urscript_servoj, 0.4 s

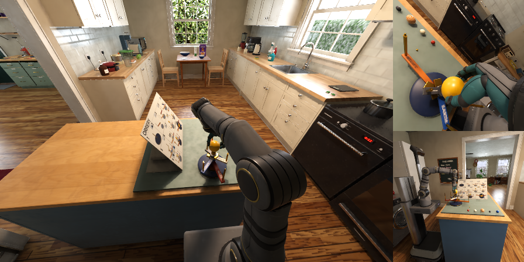R joints -6 11 9 90 -26 88 111, 452 28 1035, 1 19 -98, -5 -98 -19, 45, tips 13 11 104, 20 69 105, 5 69 105. Torso joints 495. Base. Head -5 39. Camera 25 152 1478, 77 -7 -63, -9 -100 0
servoj([-0.1092, 0.1938, 0.1537, 1.5750, -0.4579, 1.5283, 1.9402])
rq_move(114)
set_thumb([0.013, 0.011, 0.104])
set_index([0.020, 0.069, 0.105])
set_middle([0.005, 0.069, 0.105])
set_torso([0.495])
set_base([0.000, 0.000, 0.0000])
set_head([-0.0858, 0.6872])

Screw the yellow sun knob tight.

servoj([-0.1330, 0.4392, 0.0276, 1.2414, -0.1411, 1.9098, 2.8563])
rq_move(161)
set_thumb([0.016, 0.030, 0.101])
set_index([0.019, 0.058, 0.104])
set_middle([0.006, 0.059, 0.103])
set_head([-0.0842, 0.6870])
